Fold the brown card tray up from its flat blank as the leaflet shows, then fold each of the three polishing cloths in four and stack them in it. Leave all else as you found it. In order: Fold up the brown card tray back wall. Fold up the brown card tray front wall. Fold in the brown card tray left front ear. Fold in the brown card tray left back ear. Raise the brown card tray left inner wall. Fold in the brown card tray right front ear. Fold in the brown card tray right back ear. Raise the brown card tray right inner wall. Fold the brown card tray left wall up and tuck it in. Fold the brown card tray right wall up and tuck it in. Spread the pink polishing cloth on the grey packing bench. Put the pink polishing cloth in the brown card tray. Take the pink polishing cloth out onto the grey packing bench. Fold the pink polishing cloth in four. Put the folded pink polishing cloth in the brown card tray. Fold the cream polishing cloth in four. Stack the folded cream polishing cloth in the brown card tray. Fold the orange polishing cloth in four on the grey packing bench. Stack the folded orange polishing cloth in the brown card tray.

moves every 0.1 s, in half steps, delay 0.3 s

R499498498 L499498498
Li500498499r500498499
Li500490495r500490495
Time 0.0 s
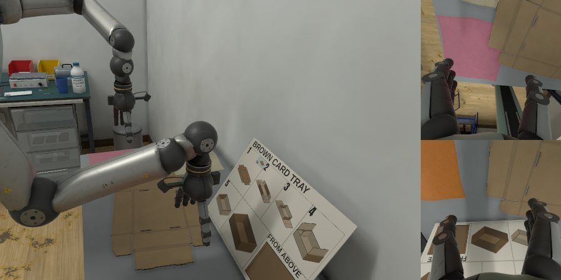C527 R500633394499600500459500591126t500425645i523574647m500574647r477574647e420602366 L432620492499600500541500409126t500576645i523426646m500426647r477426646e385516538

Li500486493r500486493
Li500480489r500480489
Li500484491r500484491
Li500487491r500487491
Li500491492r500491492
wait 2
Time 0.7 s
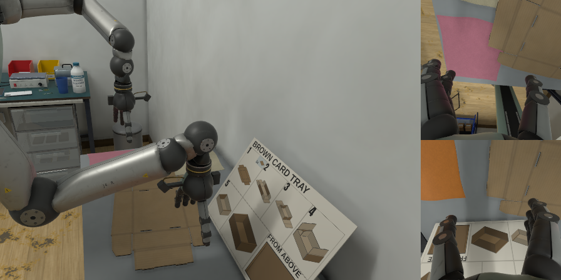C527 R500633394499600500459500591126t500425645i523574647m500574647r477574647e420602366 L432620492499600500541500409126t500576645i523405635m500426647r477405635e385516538

R495502505t500503500i500496500m500496500r500496500 L507504496500494500500t500496500m500504500
R488508513500502500500t500507500i500493500m500493500r500493500 L522512489500486500500t500493500m500507500
R483512518500504500500t500510500i500490500m500490500r500490500 L531518486500482500500t500490500m500510500
R483512518t500511500i500490500m500490500r500490500 L533518484500480500500t500489500m500511500
R483510518501502498500t500509499i500490499m500490499r500490499 L533516484501480498500t500490500m500511500
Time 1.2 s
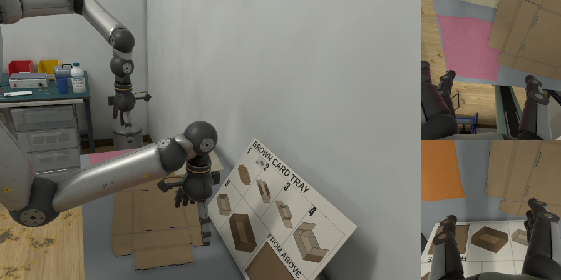C527 R500633395499600500459500591126t500426645i523571647m500571647r477571647e419603366 L433621492499600500544500410126t500574645i523398629m500428647r477398629e387517536

R483510518500504500500t500507499i500489499m500489499r500489499 L531518484501480498500t500492500m500511500
R480512519502504501500t500506500i500489500m500489500r500489500 L531518484500480500500t500494500m500511500
R482512520502504501500t500506500i500489500m500489500r500489500 L533518484500480500500t500495500m500511500
R483512518t500507500i500489500m500489500r500489500 L533518484501480498500t500494499m500511498
R483512518500502500500t500508500i500488500m500488500r500488500 L533518484501480498500t500493499m500511493
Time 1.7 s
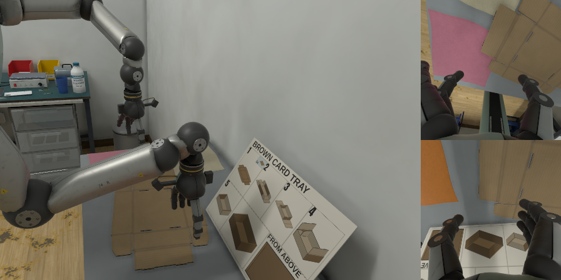C527 R495637401499600500463500593096t500440645i523554646m500554646r477554646e416604366 L443627488499600500561500421095t500559646i523398629m500446647r477398629e396521531

R483512518500504500500t500509500i500488500m500488500r500488500 L533518484500480500500t500492499m500511489
R482510520t500510500i500489500m500489500r500489500 L533518484500480500500t500491499m500511486
R483510518501502498500t500510500i500495500m500495500r500495500 L533518484501480498500t500491497m500510490
R483512518501504498500t500510500i500496500m500496500r500496500 L531518484501480498500t500490494m500504494
R481512517t500510500 L531516486500480500500t500491491m500504498
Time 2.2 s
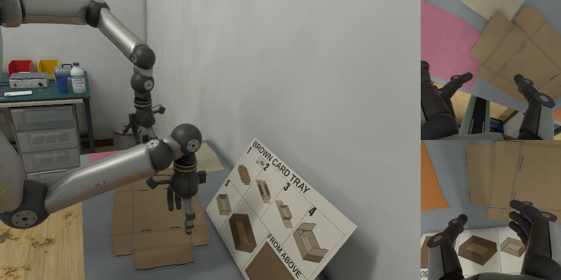C527 R491640406499600500465500594072t500449645i523539647m500539647r477539647e413604366 L452632484499600500574500433071t500551645i523398629m500463639r477398629e403526525

R480512519502502501500t500510500 L531518486500480500500t500490488
R482512520502504501500t500504500i500497500m500497500r500497500 L533518484501480498500t500490489
R482510520500504500500t500513498i500492499m500492499r500492499 L533518484501480498500t500493495
R483510518t500502500i500499500m500499500r500499500 L533518484500480500500t500497502i500501501m500510496r500501501
R483512518500502500500t500502500i500502500m500502500r500502500 L533518484500480500500t500505503i500499500m500501500r500499500
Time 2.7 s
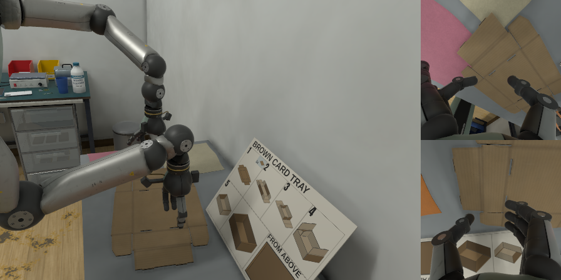C527 R486644411500600500468500595054t500462645i523534647m500534647r477534647e411605365 L461637480499600500585501448047t500536635i523398629m500471631r477398629e410531518

R482512520500504500500 L531518484501480498500t500501498
R482510520500504500500 L531518486501480498500t500498497
R483510518502504501500i500501500m500501500r500501500 L533516486501480498500t500496497i500501501r500501501
R482512520 L533518484500480500500t500495498i500502502m500509496r500502502
R482512520501502498500 L533516484500480500500t500490496i500505505m500518492r500505505
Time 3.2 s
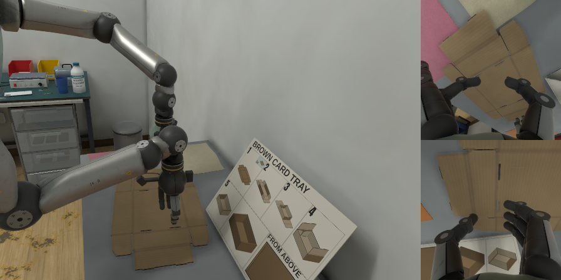C527 R482647417500600500471500596049t500466645i523532646m500532646r477532646e409605365 L470642476500600500594500465042t500534631i523396628m500474630r477396628e416536509

R482512520501504498500 L533516484501480498500t500499499i500501500m500498500r500501500
R483512518500504500500 L533518486501480498500t500501500i500499499m500492503r500499499
R480510519 L533518486501480498500
R482510520500502500500 L531518486500480500500
R483512518500504500500 L533518484500480500500
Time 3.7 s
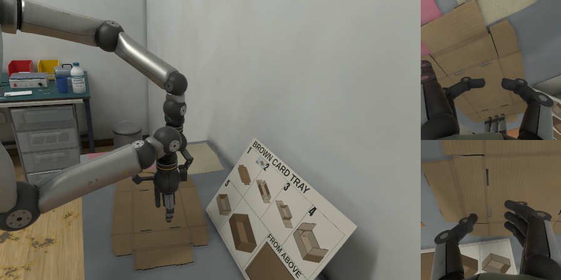C527 R477651423500600500474500597049t500466645i523533646m500533646r477533646e408605365 L481648472500600500599500485032t500527628i523399631m500478629r477399631e421541498

R483512518500504500500 L533518484501480498500
R483512518502504501500 L531518486501480498500
R486512515 L526516489502482501500
R492512506 L520514489502486501500e513520402
R496514501 L515514490501486498500e505520414
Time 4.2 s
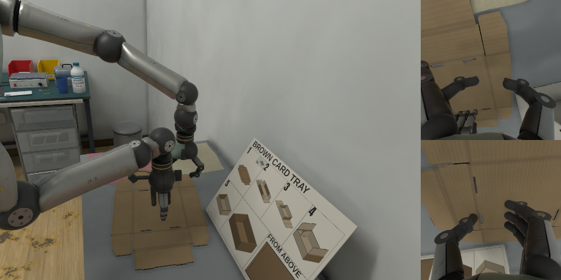C527 R473655428500600500477500597049t500466645i523533646m500533646r477533646e407605366 L490654468500600500600500504039t500530628i523397629m500472630r477397629e426547481

R498516499 L521508491501486496500e498520431
R498518499 L522504489501488498500e498512456
R498518499 L510502494500492500500e500502485
R498514499 Le499500502
R499506502 L493502502500498500500
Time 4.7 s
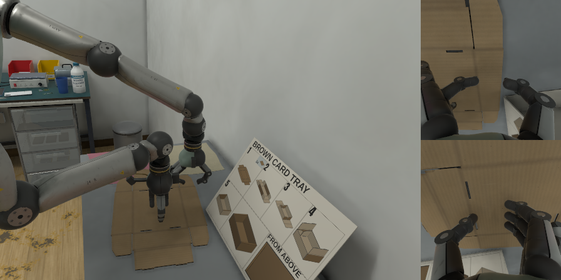C527 R472659429500600501477499597049t500466645i523533646m500533646r477533646e407606366 L496657465500600500599500516039t500530629i523397629m500472630r477397629e427551461

hold
R498498499
hold
hold
hold
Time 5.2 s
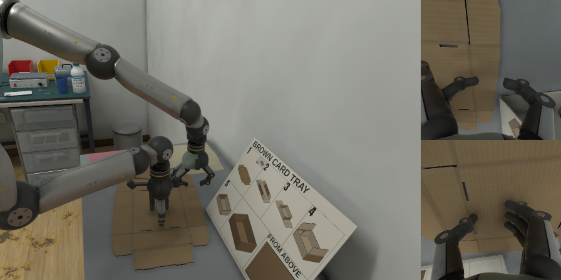C527 R472661429500600501477499597049t500466645i523533646m500533646r477533646e407606366 L497658465500600500598500519039t500530629i523397629m500472630r477397629e427551460

hold
R498496501
L494496500
hold
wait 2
R496498499 L492496500
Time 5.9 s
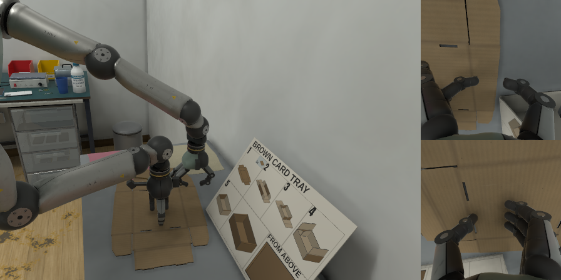C527 R472661429500600501477499597049t500466645i523533646m500533646r477533646e407606366 L497658465500600500598500519039t500530629i523397629m500472630r477397629e427551461

R493498496 L490496499 B502500500
R489500495 L487496496 B505500500
R485500494 L481498495 B508500500
R483500493 L479498492 B509500500
R479500492 L477498492 B511500500
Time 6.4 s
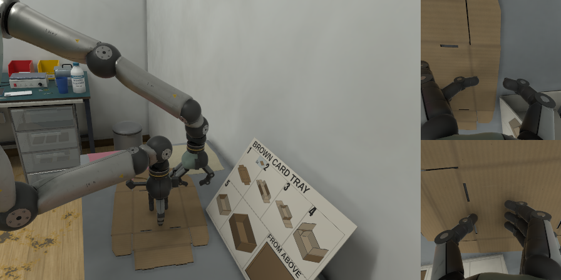C527 R472661429500600501477499597049t500466645i523533646m500533646r477533646e407606366 L497658465500600500598500519039t500530629i523397629m500472630r477397629e428550463

R475498491 L472496490 B513500500
R472498490 L472496490 B514500500
R470498488 L470498488 B514500500
R471498486 L468498487 B515500500
R471498486 L468496487e496484528 B516500500
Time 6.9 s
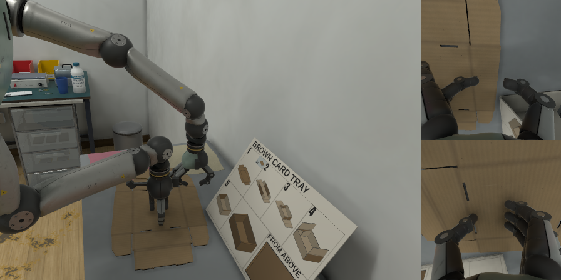C527 R472661429500600501477499597049t500466645i523533646m500533646r477533646e408607365 L497658465500600500598500519039t500530629i523397629m500472630r477397629e435545477

R472500488 L468498487 B516500500
R472500488 L470498488 B515500500
R472498488 L472498488 B515500500
R472498488 L474498489 B514500500
R478498490 L476498489 B512500500
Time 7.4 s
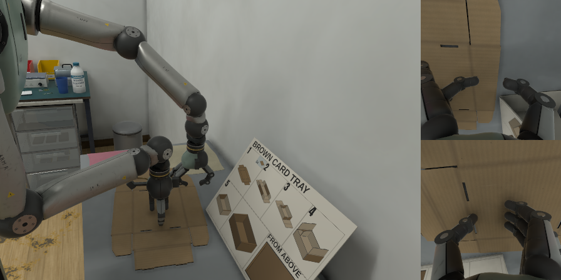C527 R472661429500600501477499597049t500466645i523533646m500533646r477533646e411608363 L497658465500600500598500519039t500530629i523397629m500472630r477397629e441541489

R480500490 L477498492 B510500500
R483498493 L481498495 B508500500
R485498496 L485498496 B507500500
R488498497 L489498495 B505500500
hold
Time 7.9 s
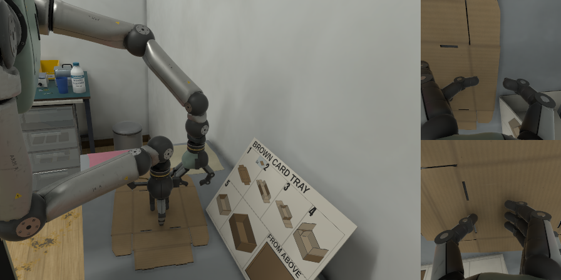C527 R473661429500600501477499597049t500466645i523533646m500533646r477533646e413608361 L497658465500600500598500519039t500530629i523397629m500472630r477397629e446540495

hold
hold
R498500499
R498510499
R500516500
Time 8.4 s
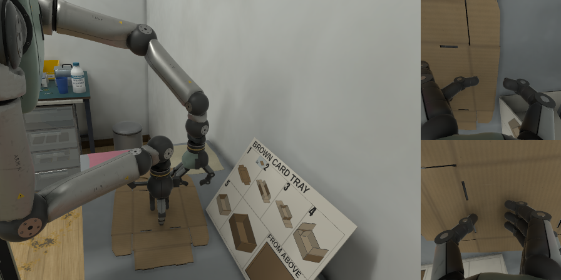C527 R472661429500600501477499597049t500466645i523533646m500533646r477533646e413608361 L497658465500600500598500519039t500530629i523397629m500472630r477397629e447540496

R500518500
R498516499
R498514499
R498512499
R498508499
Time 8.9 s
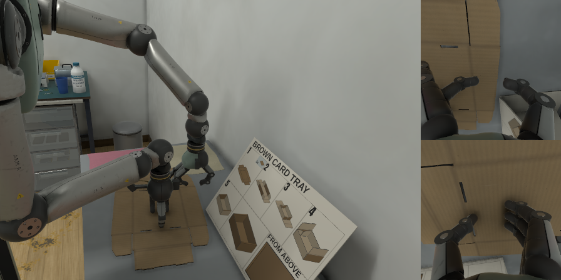C527 R472664430500600500477500597049t500466645i523533646m500533646r477533646e413608361 L497658465500600500598500519039t500530629i523397629m500472630r477397629e447540496

Ri500501501
hold
R497506497
Rm500501501
hold
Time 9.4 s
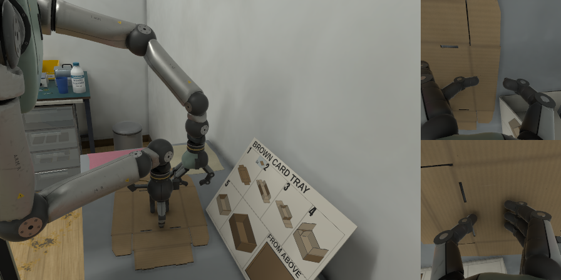C527 R473664430500600500477500597049t500465645i523532646m500533646r477533646e414608361 L497658465500600500598500519039t500530629i523397629m500472630r477397629e447540496

Rt500499500i500501501
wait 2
Ri500502501 L500508500499498504500
Rm500501500 L501516498498498508500
R498506499 L501520496497498510500
L503520497499496510500
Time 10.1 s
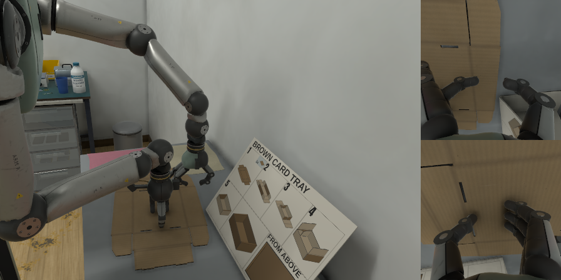C527 R473664430500600501477499597049t500465645i523532647m500533647r477533646e413608361 L497658465499600500598501520039t500530629i523397629m500472630r477397629e447541495

L501520496499496510500
L501518496497498510500
hold
L500502500
Ri500503500
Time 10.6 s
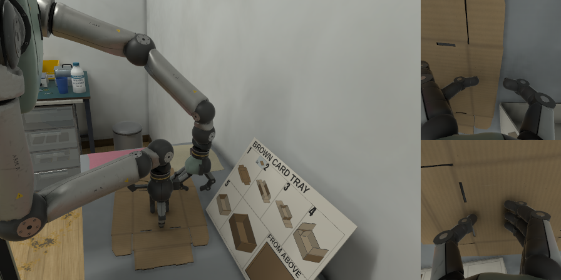C527 R473664430499600501477499597050t500465645i523532647m500533647r477533646e413608361 L498665464488599497597512522039t500530629i523397629m500472630r477397629e448547484

hold
Rt500499501
hold
L496498501
L496496501
hold
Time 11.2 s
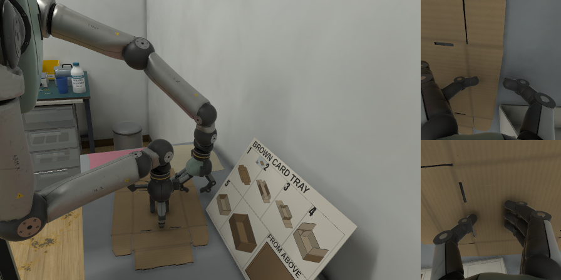C527 R473664430500600501477499597050t500465645i523533646m500533647r477533646e413608361 L498665464488599497597512522039t500530629i523397629m500472630r477397629e448548483

hold
hold
L498500499
Ri500501501 L498502499
hold
L498502501
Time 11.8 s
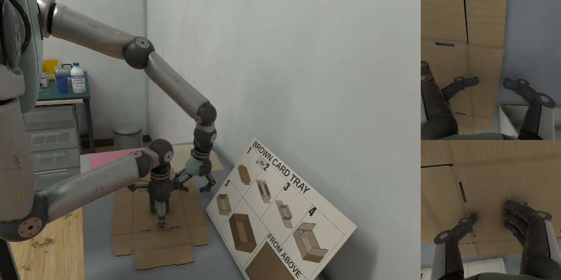C527 R473664430500600500477500597050t500465645i523534646m500533647r477533646e413608361 L498665464489599497597512522039t500530629i523397629m500472630r477397629e448548483

L498504501
L498504499
L498504499
hold
L498502499
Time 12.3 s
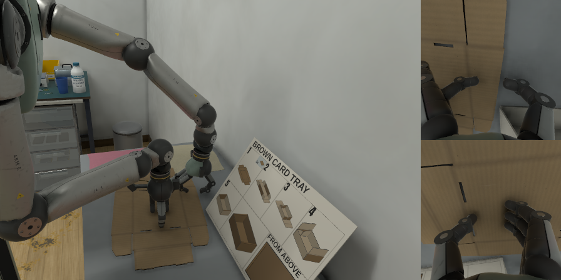C527 R473664430500600500477499597050t500465645i523533647m500533647r477533646e413608361 L497666465488599497597512522039t500530629i523397629m500472630r477397629e448549482

L498502499
L498504499
L498502499
Ri500501500 L498502499
L498502499
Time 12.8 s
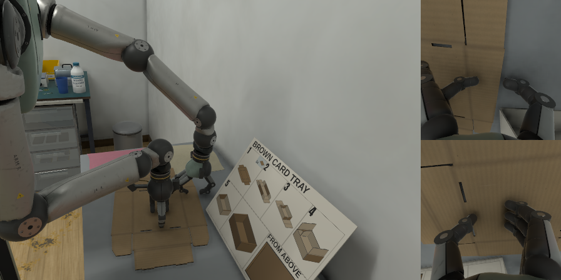C527 R473664430500600500477499597050t500465645i523533647m500533647r477533646e413608361 L497667465488599497597512522039t500530629i523397629m500472630r477397629e447550482

Rt500500499 L498504499
L498504499
Ri500500501m500499500 L498504499
L498502501
L498502501
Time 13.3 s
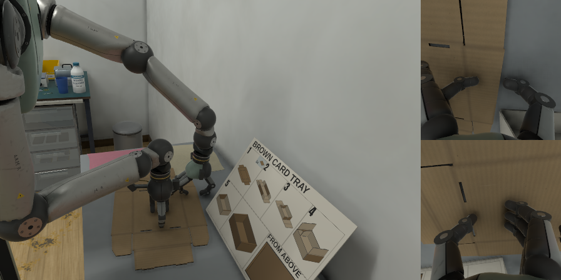C527 R473664430500600501477499597050t500465645i523534646m500533646r477533646e413608361 L498668464488599497597512522039t500530629i523397629m500472630r477397629e447551480

Rt500500501 L498498501
hold
hold
hold
hold
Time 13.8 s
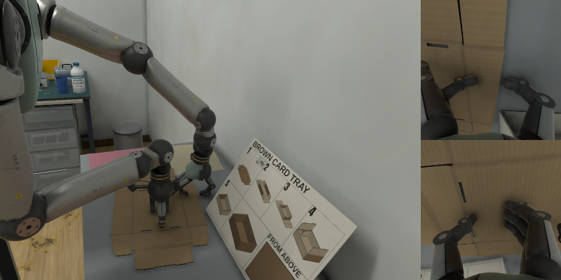C527 R473664430499600501477499597050t500465645i523533647m500533647r477533646e413608362 L498668465489599497597512522039t500529628i523397629m500472630r477397629e447551480

Rm500501500 Lt500500501
hold
L496500501
L494500500
L492500500
L492500498499500502500
Ri500499500 L492500498
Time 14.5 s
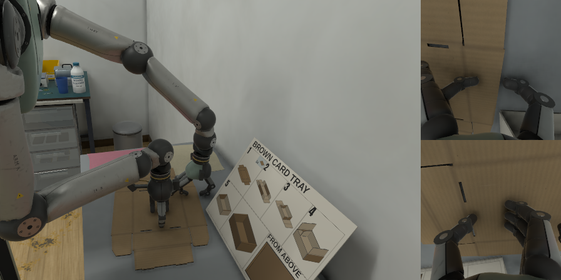C527 R473664430499600501477499597050t500465645i523533647m500533647r477533646e413608361 L497668465489599497597512522039t500530629i523397629m500472630r477397629e447551481

Rt500501500i500500499 L492500498
Ri500500499 L492500498
L492500498
L492500498
L492500498
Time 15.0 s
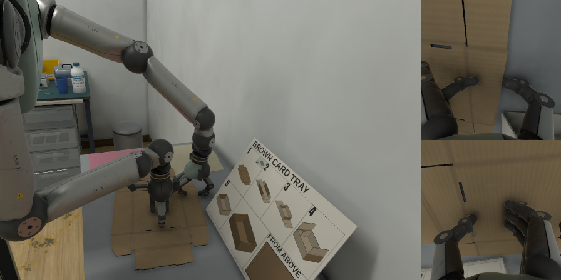C527 R473664430500600500477500597050t500465645i523533646m500533646r477533646e413608361 L496668464488599497597512522039t500530629i523397629m500472630r477397629e447551482

L492500498
Rm500499500 L490500497
L490500497
L490500497
Lt500498499
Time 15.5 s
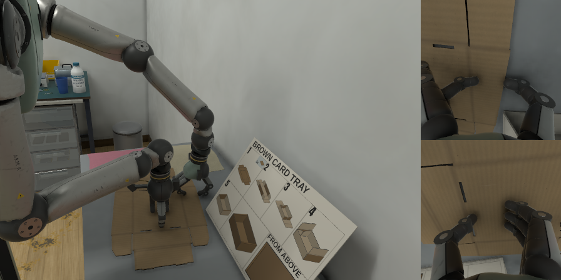C527 R473664430500600500477500597050t500465645i523533646m500533646r477533646e413608361 L495668464488599497597512522041t500531630i523397629m500472630r477397629e447550483

Ri500500501 Lt500497499
Lt500496499
Rm500499501
L498498499500500500500t500495499
L496496499
L493494496
L493492496t500495498e497506503
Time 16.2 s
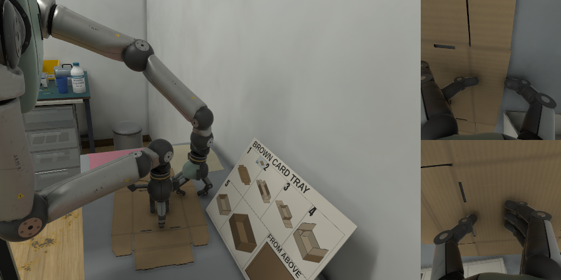C527 R473664430500600500477500597050t500465645i523533646m500533647r477533646e413608361 L495668464488599497597512523042t500532629i523397629m500472630r477397629e447550484

Rm500501500 L495490496e497506503
L494490498
Rm500501500 L494490498t500494498
L496488499t500497499
L498488499t500501500
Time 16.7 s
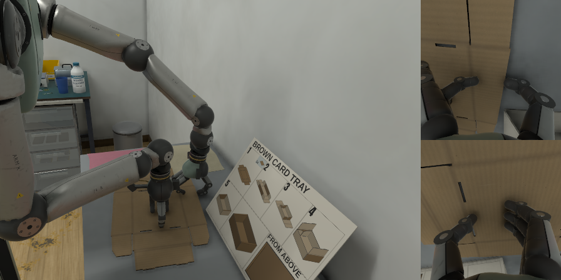C527 R472664430500600501477499597049t500465645i523533647m500532647r477533646e413608361 L495667464488599497597512523040t500531629i523397629m500472630r477397629e447550486

L496490499t500503501
L496490501
L496490501
L496490501
L494490498
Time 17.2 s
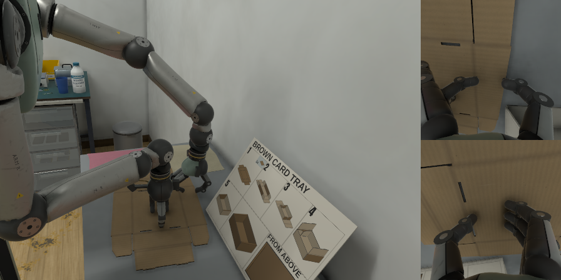C527 R472664430500600501477499597049t500465645i523533647m500533647r477533646e413608361 L494664464488599497597512522038t500528628i523397629m500472630r477397629e447548488

Ri500501500 L494490498
Rm500501500 L494490498
L494488498
L494488498
L494490500
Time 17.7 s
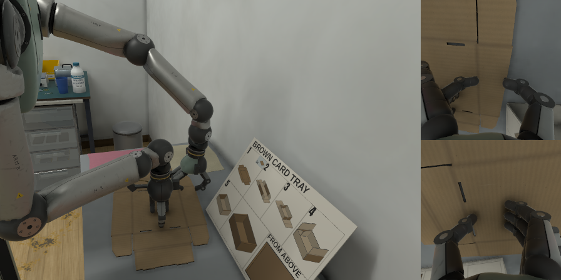C527 R472664430500600501477499597049t500465645i523533647m500533647r477533646e413608361 L493662464488599497597512523039t500529629i523397629m500472630r477397629e447546491

hold
Rt500500501
hold
Ri500501501
hold
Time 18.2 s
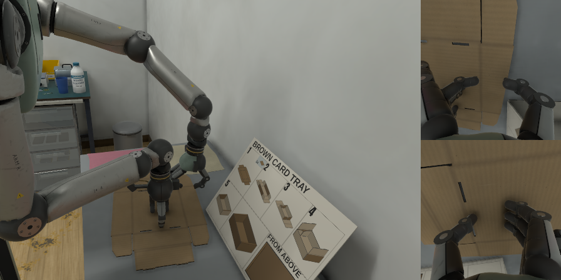C527 R472664430500600500477500597050t500465645i523533646m500533646r477533646e413608361 L492660463488599497597512523039t500529629i523397629m500472630r477397629e447545493

R498508499
R498512499
R499514498
R499516498
R499518498
hold
Rt500500499
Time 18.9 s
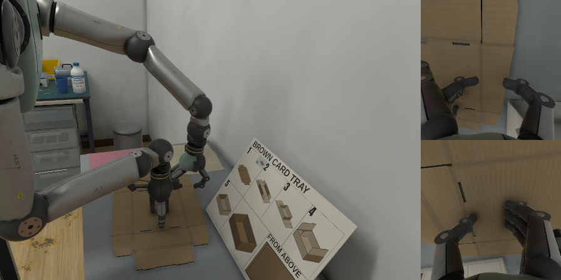C527 R472664430500600500477500597050t500465645i523533647m500533647r477533646e414608361 L492660463488599497597512523039t500529629i523397629m500472630r477397629e447545492

Rm500499500
hold
R497518497t500501500
Ri500502501m500500501
Rt500501501
hold
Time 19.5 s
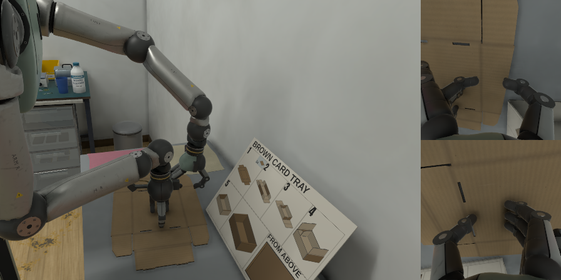C527 R472664430499600501477499597050t500465644i523532646m500533646r477533646e413608362 L492660463488599497597512523039t500529629i523397629m500472630r477397629e447545492

hold
Ri500503501 L504506499501500498500
Rt500502501 L508512500502498494500
L511516499502498492500
L514516502502498492500
L514518502502498492500
L513518499502498492500
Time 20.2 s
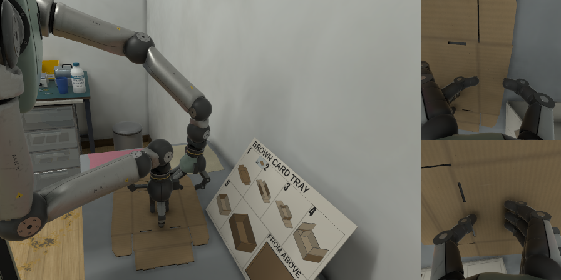C527 R472664430500600501477499597050t500465645i523532646m500533647r477533646e413608361 L494662463491600498597509524039t500529629i523397629m500472630r477397629e446546492

Rt500502501 L508520500
L504522501
L500514500
Ri500504501
L500500500
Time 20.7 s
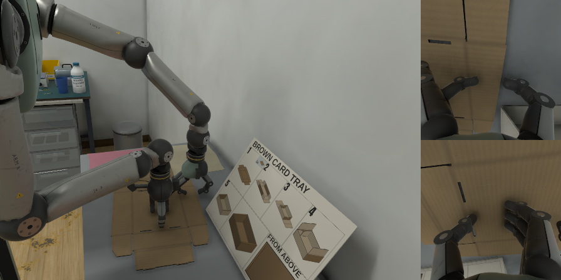C527 R472664430500600500477500597050t500465645i523533646m500533647r477533646e414608361 L496668464496600499597504525039t500529629i523397629m500472630r477397629e446550489

L500500500
hold
hold
L500502500
hold
Rt500502500 L498504499
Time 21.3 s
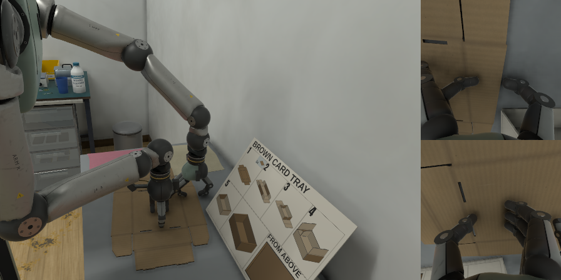C527 R472664430500600500477500597050t500465645i523533646m500533647r477533646e414608361 L496668463496600500597504525039t500529629i523397629m500472630r477397629e446551488

hold
L498504501
Lm500499501
hold
Lm500498502
hold
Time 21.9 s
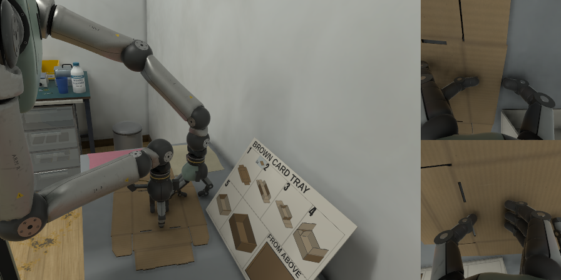C527 R472664430500600501477499597050t500465645i523533646m500533647r477533646e414608361 L496669463496600499597504525039t500529629i523397629m500473629r477397629e446551488

Ri500504502
Lm500497503
hold
L499502502499502502500
Rm500499500 L499502502497502503500m500497503
hold
L498502501499500502500
Rt500501500i500504501 L496504501
Lm500497502
